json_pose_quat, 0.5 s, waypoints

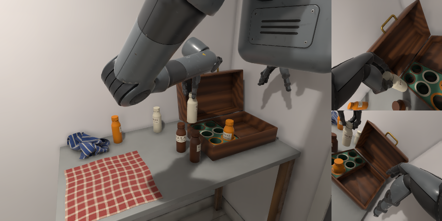R 322 -390 270, 0 0 -100, 100 0 0, 96, tips 17 -13 122, 29 106 124, 6 107 125, -18 107 121. L 505 -97 246, 0 -1 -100, -86 50 -1, 22, tips 16 -27 123, 25 -66 125, 6 -65 124, -14 -58 120. Camera -133 461 537, 77 -50 -40, -56 -83 -3
{"right": {"position": [0.322, -0.390, 0.270], "rotation": [0.000, -0.707, -0.707, 0.000], "gripper": 0.096, "thumb": [0.017, -0.013, 0.122], "index": [0.029, 0.106, 0.124], "middle": [0.006, 0.107, 0.125], "ring": [-0.018, 0.107, 0.121]}, "left": {"position": [0.505, -0.097, 0.246], "rotation": [0.001, 0.498, -0.867, 0.005], "gripper": 0.022, "thumb": [0.016, -0.027, 0.123], "index": [0.025, -0.066, 0.125], "middle": [0.006, -0.065, 0.124], "ring": [-0.014, -0.058, 0.120]}}

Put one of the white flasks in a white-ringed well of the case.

{"left": {"position": [0.440, -0.185, 0.264], "rotation": [0.005, 0.499, -0.867, 0.007], "gripper": 0.007, "thumb": [0.022, -0.061, 0.109], "index": [0.023, -0.042, 0.116], "middle": [0.006, -0.054, 0.119]}}
